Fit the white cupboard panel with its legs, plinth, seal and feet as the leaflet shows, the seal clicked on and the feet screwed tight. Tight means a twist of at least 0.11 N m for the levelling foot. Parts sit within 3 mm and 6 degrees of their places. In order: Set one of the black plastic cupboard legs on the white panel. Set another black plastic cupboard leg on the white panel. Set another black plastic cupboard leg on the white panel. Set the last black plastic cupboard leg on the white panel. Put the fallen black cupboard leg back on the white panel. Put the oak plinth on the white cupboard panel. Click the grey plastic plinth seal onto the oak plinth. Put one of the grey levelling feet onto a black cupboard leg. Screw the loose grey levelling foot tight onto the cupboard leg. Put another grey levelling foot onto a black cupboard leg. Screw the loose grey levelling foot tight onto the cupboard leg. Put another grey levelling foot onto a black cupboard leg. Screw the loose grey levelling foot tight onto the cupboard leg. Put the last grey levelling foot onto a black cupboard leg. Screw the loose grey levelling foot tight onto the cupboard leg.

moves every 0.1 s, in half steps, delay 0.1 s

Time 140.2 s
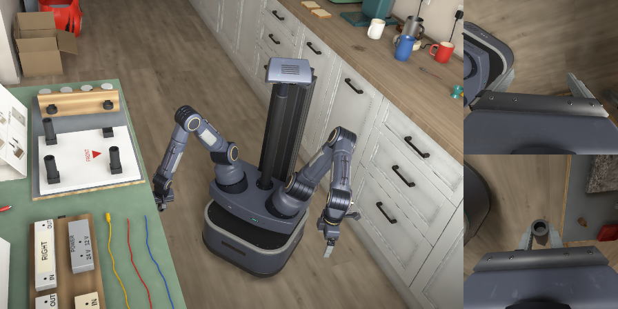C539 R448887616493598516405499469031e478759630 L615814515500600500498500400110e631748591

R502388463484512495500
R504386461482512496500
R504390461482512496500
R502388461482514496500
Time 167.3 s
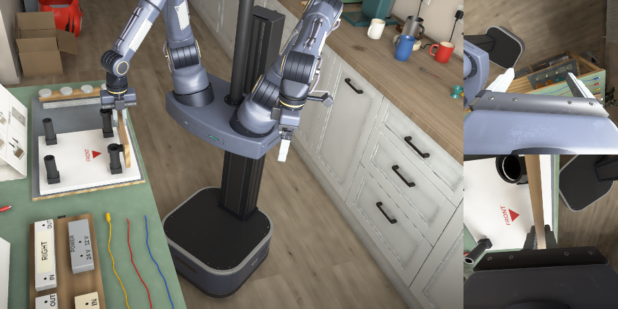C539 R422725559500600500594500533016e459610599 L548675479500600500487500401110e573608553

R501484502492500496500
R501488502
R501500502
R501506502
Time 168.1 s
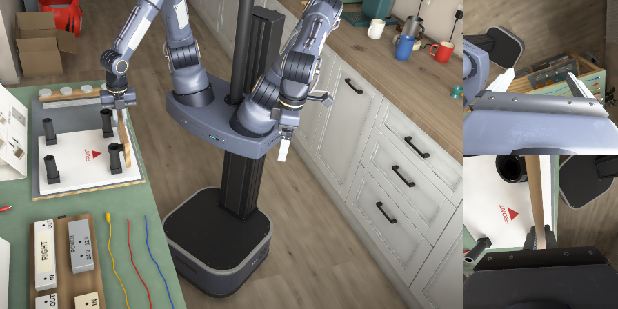C539 R423725558502600497594499533016e457609601 L548675479500600500487500401110e573608553

hold
R499498503
R499506503
R501520502
R501532502
R501540502
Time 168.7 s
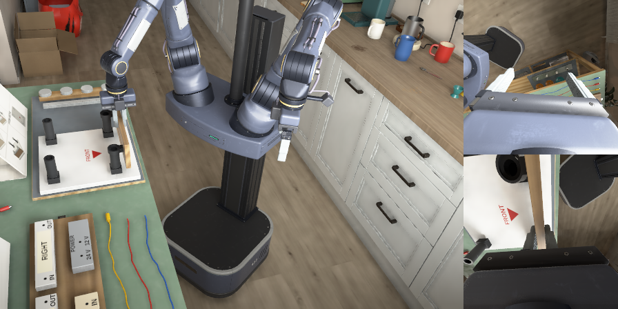C539 R422727558502600497594499533016e457610599 L548675479500600500487500401110e573608553

R499538503498500501500
R501532504
R501522504500500500524
hold
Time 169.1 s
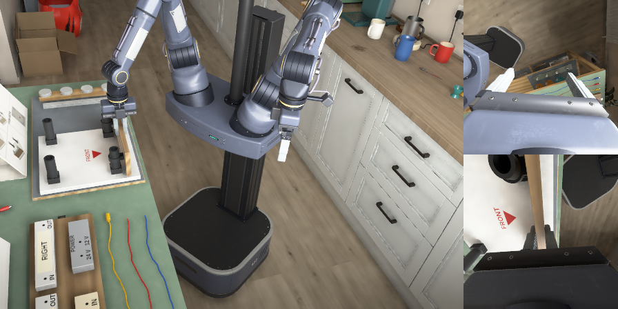C539 R422735558502600496594500533016e454613594 L548675479500600500487500401110e573608553

hold
hold
hold
hold
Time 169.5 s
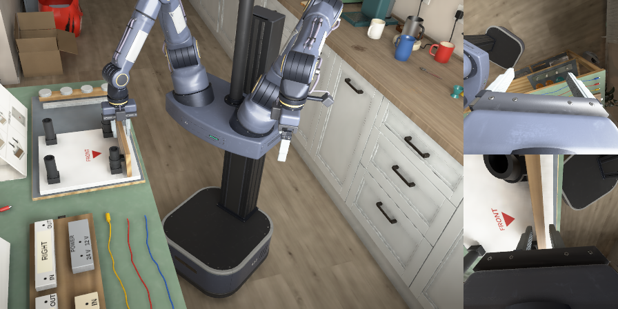C539 R423737558502600497594499533040e453614593 L548675479500600500487500401110e573608553

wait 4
R499500503
hold
hold
hold
R499458503498500501503
R496420508498498501500
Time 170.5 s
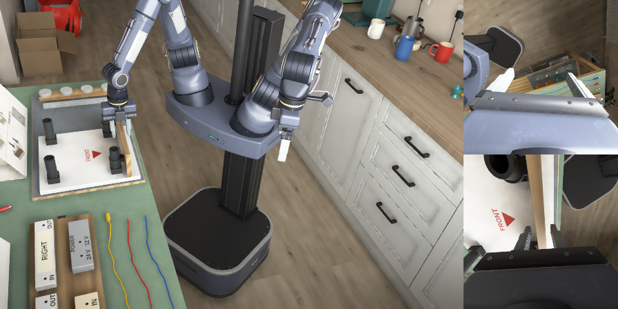C539 R422736559502600497594499533040e453614593 L548675479500600500487500401110e573608553

R482414529500484500500
R462440557502468499500
R442468579502456499500
R434490592503450501500
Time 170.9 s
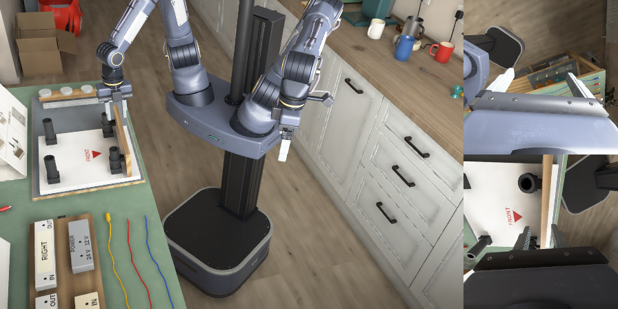C539 R417721566502600496588500547043e454608607 L548675479500600500487500401110e573608553

R430500599503444501500
R431502597501444502500
R431512595501446502500
R432526592501448502500
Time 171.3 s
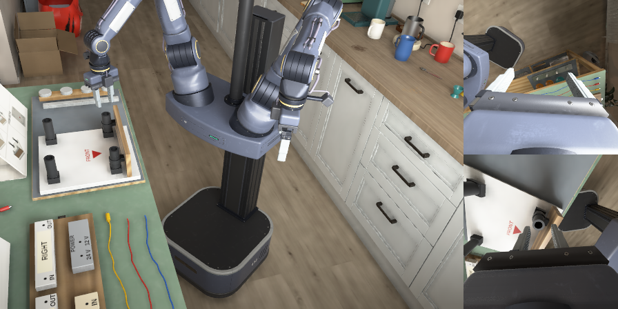C539 R402721586502600498563500578043e445607621 L548675479500600500487500401110e573608553

R435540589503448501500
R438548586501450502500
R440554585501450502500
R438554586501450502500
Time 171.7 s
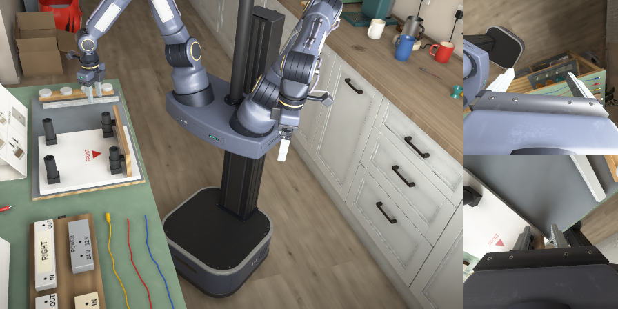C539 R388730604502600499531500595043e435610623 L548675479500600500487500401110e573608553

R438554586501450502500
R438554586501450502500
R439554588499450503500
R438552586499450503500
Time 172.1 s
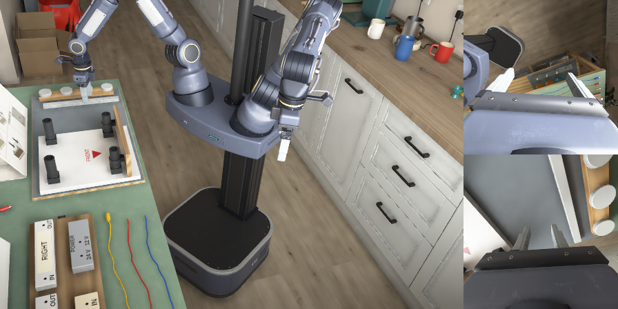C539 R376742621502600500496500600043e422618625 L548675479500600500487500401110e573608553

R447544575499458504500
R457536561501466502500
R478520535501480502500
hold
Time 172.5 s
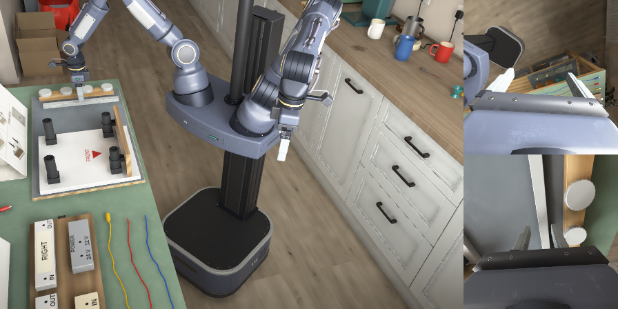C539 R365751635501600500469500595043e411627631 L548674479500600500487500401110e573608553

R503498501
hold
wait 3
R502498499
hold
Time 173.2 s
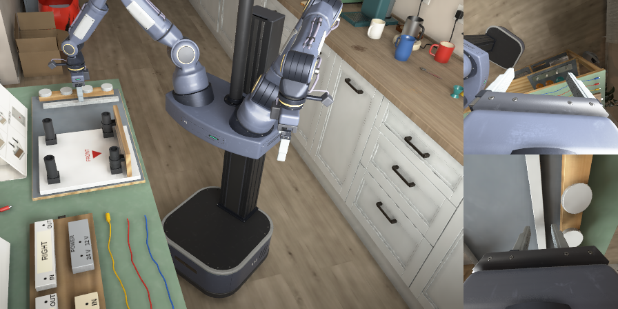C539 R365751636500600500467500595043e410628632 L548675479500600500487500401110e573608553

hold
hold
R502514499
R502528499
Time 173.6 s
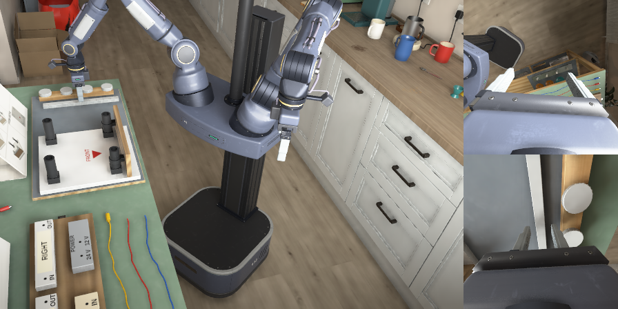C539 R365751636500600500467500595043e410628632 L548675479500600500487500401110e573608553

R500530500
R501522502
R503514501
hold
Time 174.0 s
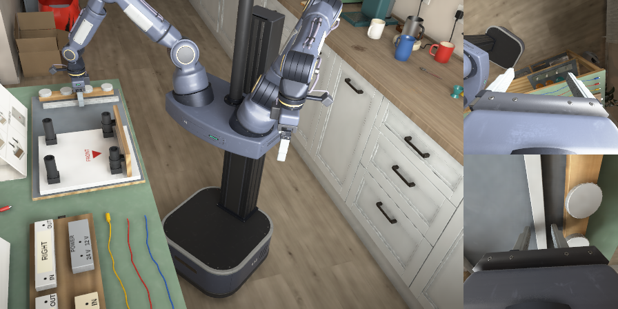C539 R365757635500600500468500595043e406631632 L548675479500600500487500401110e573608553

hold
R500498500500500500460
R500498500500500500460
R503498501500500500460
R503498501500498500463
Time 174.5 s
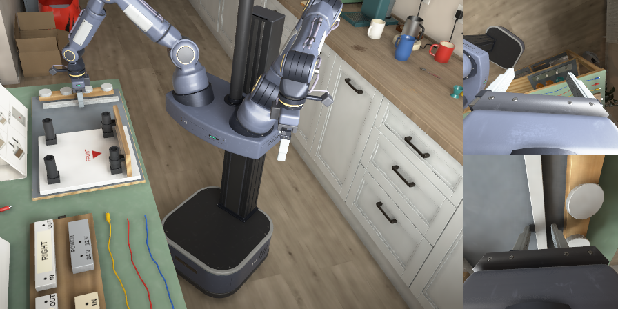C539 R365757635500600500468500595037e406632631 L548675479500600500487500401110e573608553

hold
R501498502500500500500
hold
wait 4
R508462493500496500500
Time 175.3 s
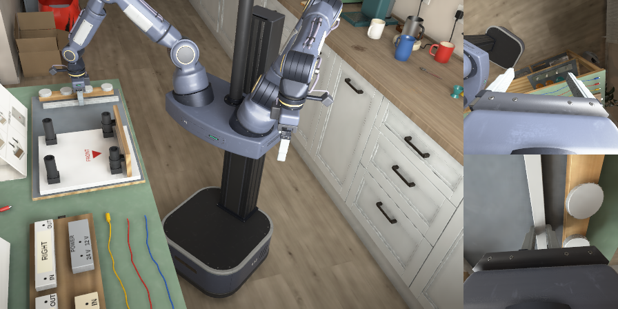C539 R365757635500600500467500594021e406632631 L548675479500600500487500401110e573608553

R514426485500490500500
R520400477503486501500
R523400475503484501500
R528402465503480501500
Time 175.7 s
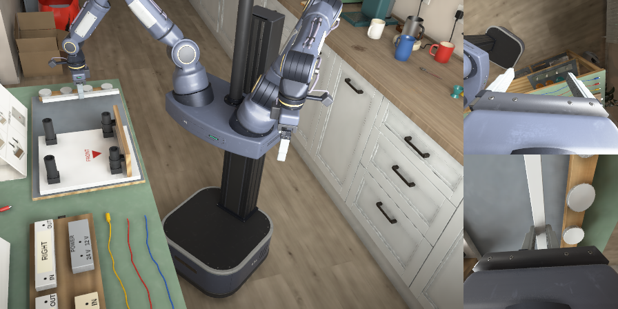C539 R367745633500600501462499592021e414624632 L548674479500600500487500401110e573608553

R538410456503474501500
R548428442504464501500
R557442430505456503500
R563464422505452503500
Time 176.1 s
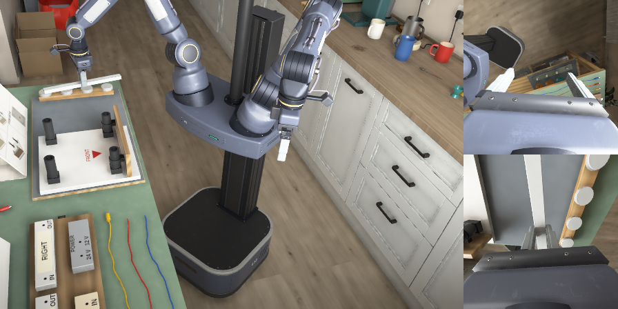C539 R374726623498600503445497583021e430613635 L548675479500600500487500401110e573608553

R564482420503452503500
R565492417504450505500
R566496415504450505500
R566498415502450506500
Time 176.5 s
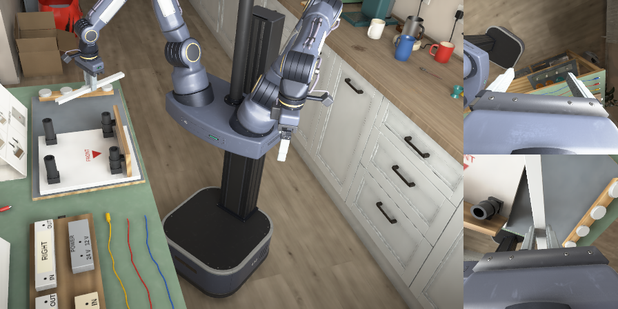C539 R387721607493600505420492559021e437609638 L548675479500600500487500401110e573608553

R564500415502450506500
R565500417502450506500
R567498416502448506500
R568498414500448506500
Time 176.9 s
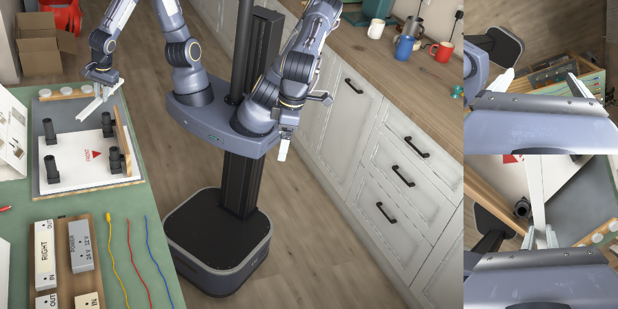C539 R400721589487599504404487526021e438609634 L548675479500600500487500401110e573608553

R568500412498450507500
R566504415497450505500
R565508417497450505500
R553516432499460504500
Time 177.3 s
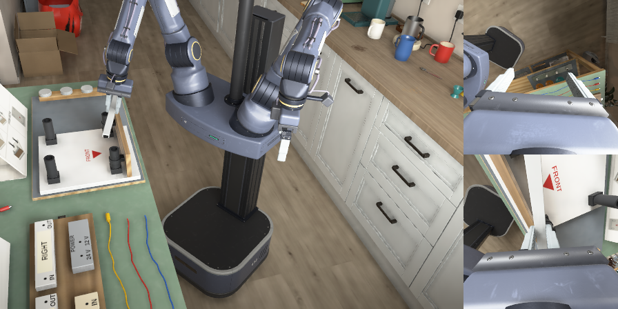C539 R414722570482598498402482490021e438609626 L548675479500600500487500401110e573608553

R540524449499470503500
R522518472499482503500
R508506493498494501500
R501498504
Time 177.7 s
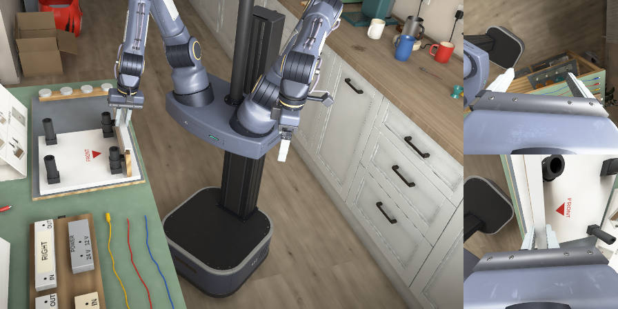C539 R423726559480598494408480467021e438611615 L548675479500600500487500401110e573608553

hold
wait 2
R499498503
hold
hold
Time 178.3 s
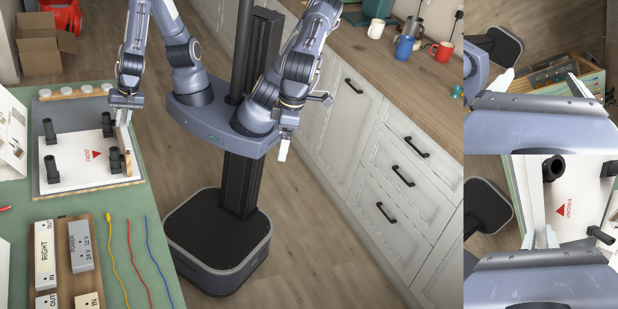C539 R423726559481598493408480467021e438611616 L548675479500600500487500401110e573608553

R499500503
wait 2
R503504501
R502510499
R502510499
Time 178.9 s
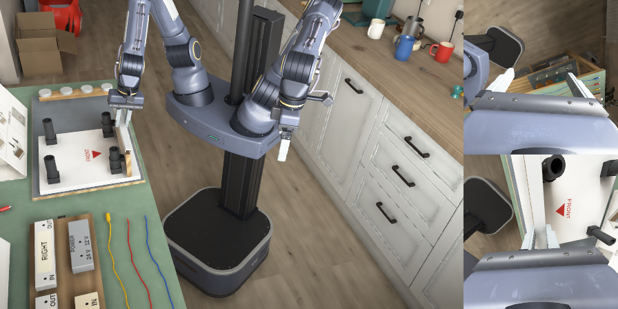C539 R423727559481598493408480467021e438611615 L548675479500600500487500401110e573608553

R501508502
R497504503499500498500
R494502502501500496500
R496500499504500488500
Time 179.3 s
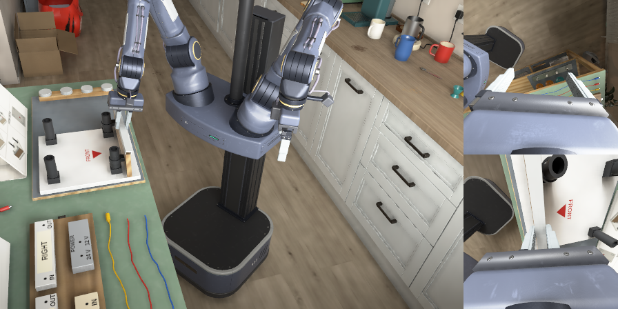C539 R423728559482598493408480467021e437611614 L548675479500600500487500401110e573608553

R498500501508500480500
R501502502508500474500
R501504502507500477500
R503502501503500484500
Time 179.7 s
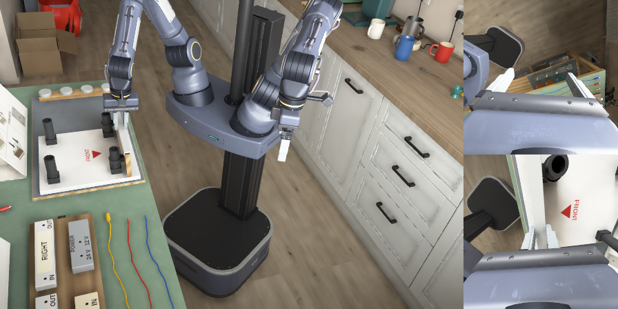C539 R422729558493600498406493467021e433613614 L548675479500600500487500401110e573608553

R503500503
R501500504500500500500
hold
hold
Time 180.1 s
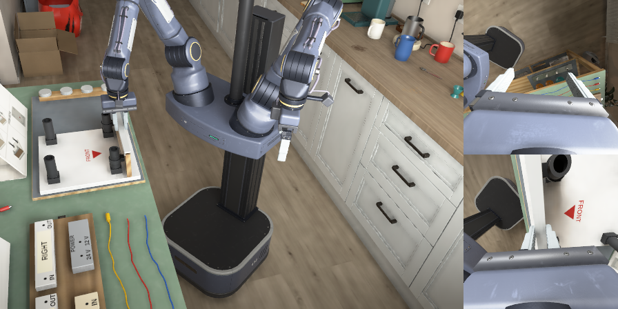C539 R423729559500600500406500467021e430615613 L548675479500600500487500401110e573608553

hold
R501504502
R502512499
R501520502
R501524502
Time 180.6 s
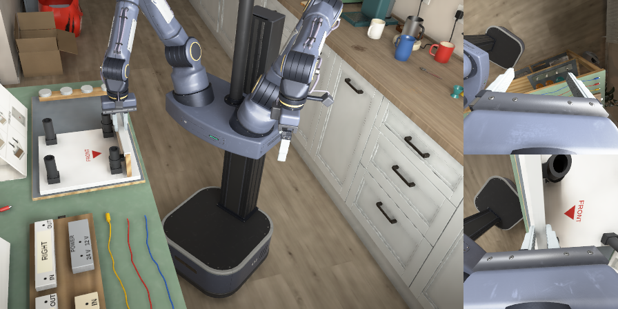C539 R422730558500600500406500467021e430615613 L548675479500600500487500401110e573608553

R501524502
R500524500
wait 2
R500514500
R500504500
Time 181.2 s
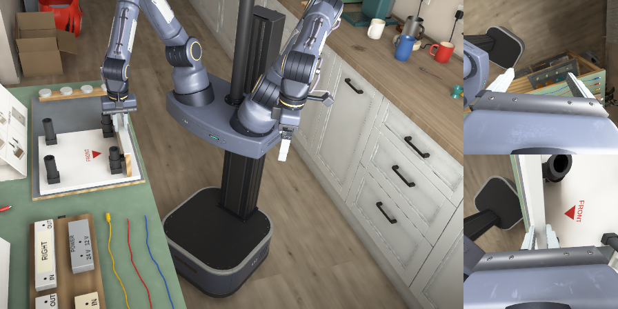C539 R423730558500600500406500467021e430615612 L548675479500600500487500401110e573608553

R500496500
R500490500
hold
hold
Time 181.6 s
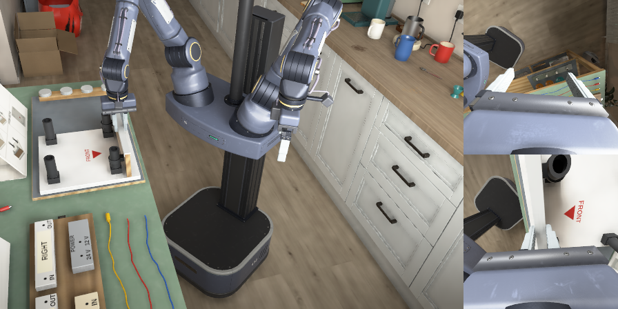C539 R422730558500600500406500467021e430615613 L548675479500600500487500401110e573608553

hold
hold
R501500502 L501500502
R501502502
R501504504
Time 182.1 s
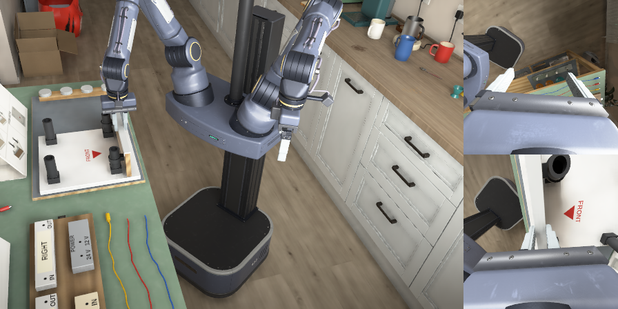C539 R422730558500600500406500467021e430615613 L548675479500600500487500401110e573608553

R501504502500500500521
hold
hold
hold
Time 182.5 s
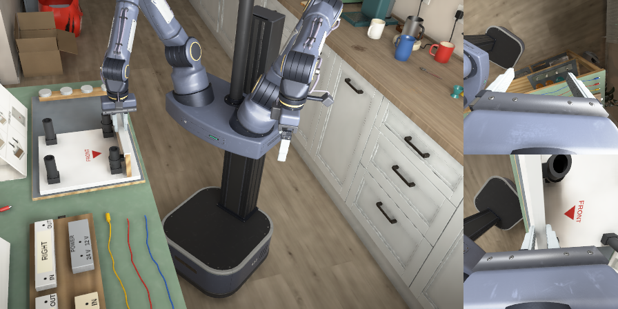C539 R422730558500600500406500467025e430615612 L548675479500600500487500401110e573608553

hold
hold
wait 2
R492470526500500500520
R482444553
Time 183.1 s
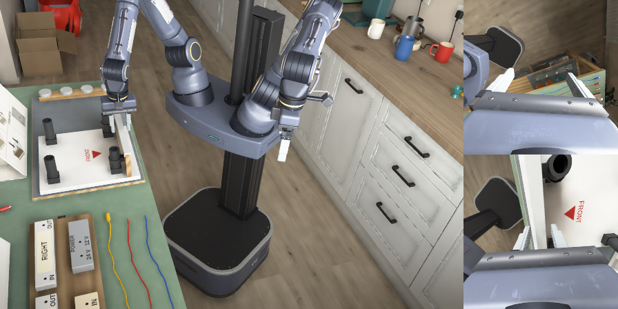C539 R422731558500600500406500467042e430615612 L548675479500600500487500401110e573608553

R473446583
R467470602
R462490612
R460500615
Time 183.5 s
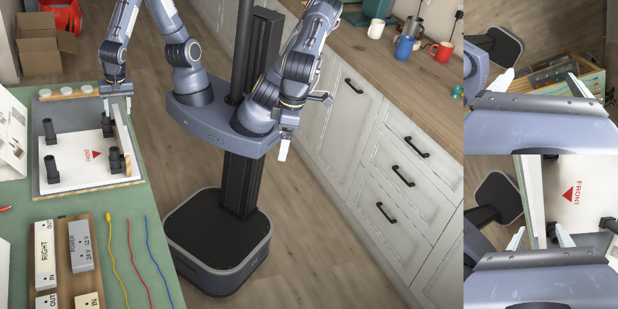C539 R417721573500600500406500467062e434611629 L548675479500600500487500401110e573608553

R460508615
R462512612
R462518614
R463524611
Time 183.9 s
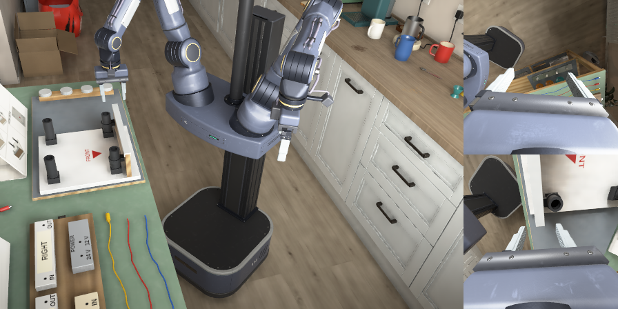C539 R409723596500600500406500467062e440609642 L548675479500600500487500401110e573608553

R463532609
R463536609
R463540609
R462540608
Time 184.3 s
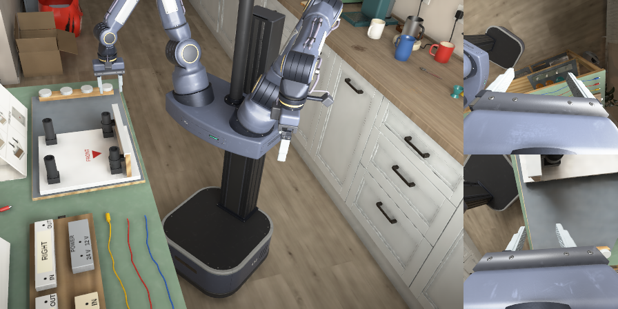C539 R401729619500600499406500467062e441609645 L548675479500600500487500401110e573608553

R463540605
R463540605
R463542605
R463540605
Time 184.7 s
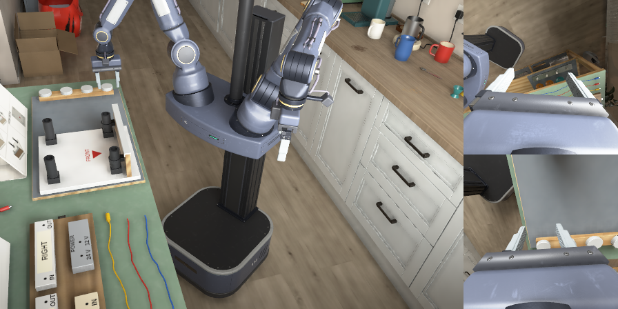C539 R393738640501600499406500467062e433612644 L548675479500600500487500401110e573608553

R468536593
R477528571
R489516542
R497504516
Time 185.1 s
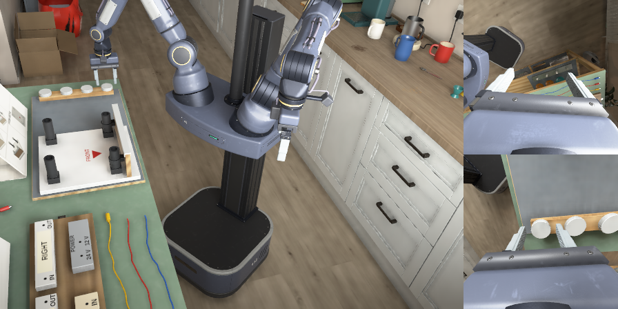C539 R386745659501600500406500467062e423619648 L548675479500600500487500401110e573608553

hold
hold
hold
hold
